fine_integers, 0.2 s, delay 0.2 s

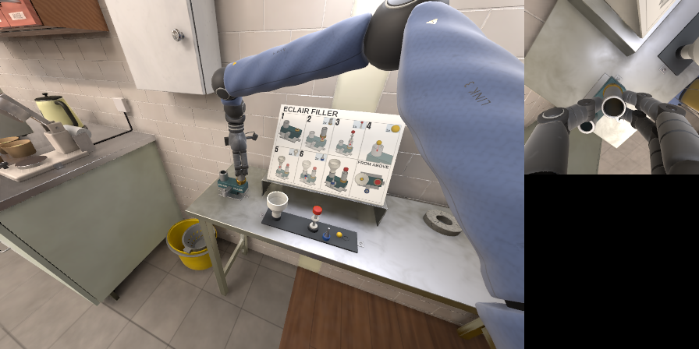R 787 179 139, 0 0 -100, -93 -38 -1, 27, tips 0 -25 176, 15 27 178, -15 23 177. Camera 145 8 563, 82 9 -57, 11 -99 0
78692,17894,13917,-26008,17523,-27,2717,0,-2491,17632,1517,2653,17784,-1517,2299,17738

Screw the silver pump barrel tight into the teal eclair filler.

78633,17704,13859,-16746,26509,-11,1194,0,-1678,17432,1517,1853,17584,-1517,1800,17640
